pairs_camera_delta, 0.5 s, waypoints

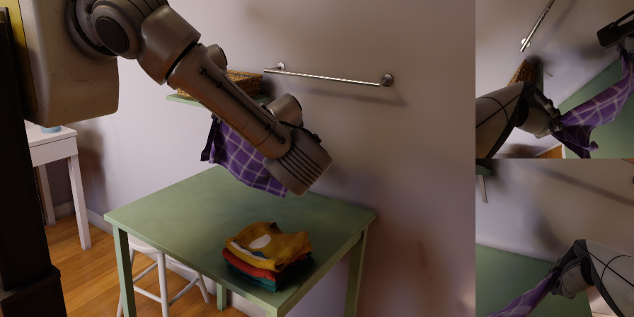R 171 3 1255, -16 81 57, 80 -23 55, 0, tips 17 42 135, 26 53 136, 8 53 137, -11 51 131. L -53 -122 1247, -23 82 52, -47 38 -80, 0, tips 18 -45 135, 25 -57 136, 5 -53 137, -11 -51 131. Base. Camera 662, 0 -93 -36

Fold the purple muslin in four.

R: position x=-5 y=-11 z=+18 rotation rx=-5.1 ry=-12.1 rz=-9.1 thumb thumb_x=+4 thumb_y=+33 thumb_z=-15 index index_x=-6 index_y=-18 index_z=-9 middle middle_x=-2 middle_y=-12 middle_z=-6 | L: position x=-29 y=+32 z=+15 rotation rx=-3.7 ry=-3.8 rz=-8.5 thumb thumb_x=+4 thumb_y=-31 thumb_z=-15 index index_x=-6 index_y=+21 index_z=-10 middle middle_x=+1 middle_y=+11 middle_z=-6 ring ring_x=+0 ring_y=+0 ring_z=+0 | base forward=+0 left=+0 turn_left=+0.0
